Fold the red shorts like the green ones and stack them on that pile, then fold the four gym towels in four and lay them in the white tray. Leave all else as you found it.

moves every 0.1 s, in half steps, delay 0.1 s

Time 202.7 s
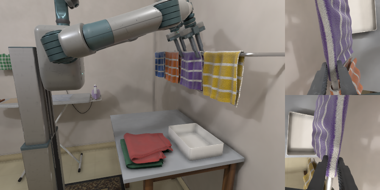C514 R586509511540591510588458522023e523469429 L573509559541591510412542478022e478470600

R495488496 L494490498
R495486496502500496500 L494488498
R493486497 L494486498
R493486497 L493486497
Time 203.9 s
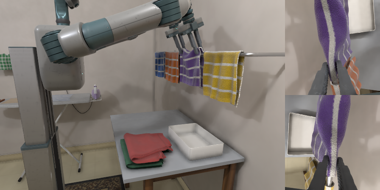C514 R583503510542590511588457521021e522466427 L571503559541591510412542479020e477467600

R494492498500500500497 L493494497500500500497
R492490499 L493492497
R493492497500500500497 L493492497500500500497
R493494497 L493494497
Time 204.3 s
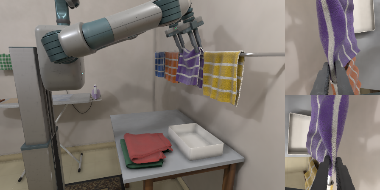C514 R583502510541590510588457521016e522465427 L571502559541591510412542479015e477466600

R494496498500500500497 L494496498500500500497
hold
R498500499500500500497 L498500499500500500497
hold
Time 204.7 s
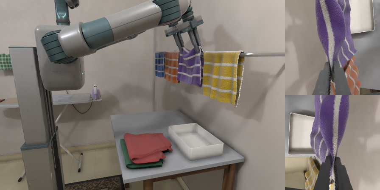C514 R583501510541590510588457521010e521465427 L570501558541591510412542479010e477466600

hold
hold
hold
hold
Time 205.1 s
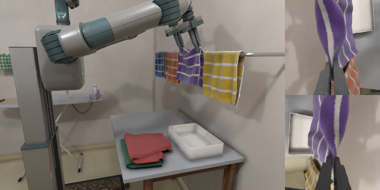C514 R583501510541591510588457521007e521465428 L570501558541591510412542479007e477466600

hold
hold
hold
hold
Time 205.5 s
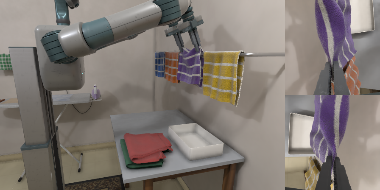C514 R583501510541590510588457521007e521465428 L570501558541591510412542479007e477466600

hold
hold
R496500498
hold
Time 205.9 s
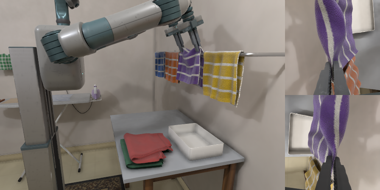C514 R583501510541590510588457521007e521465428 L570501558541591510412542479007e477466600

hold
hold
hold
hold
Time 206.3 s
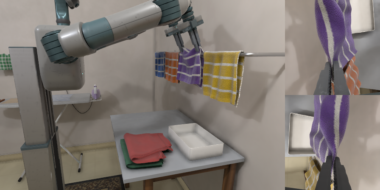C514 R583501510541591510588457521007e521465428 L570501558541591510412542479007e477466600

hold
hold
hold
hold
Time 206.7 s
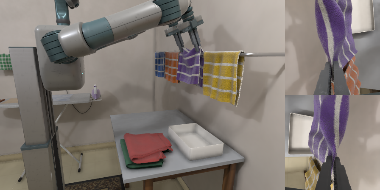C514 R583501510541590510588457521007e521465428 L570501558541591510412542479007e477466600

hold
hold
hold
hold
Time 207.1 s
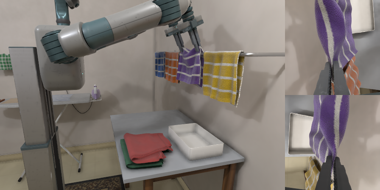C514 R583501510541590510588457521007e521465428 L570501558541591510412542479007e477466600

hold
hold
hold
hold
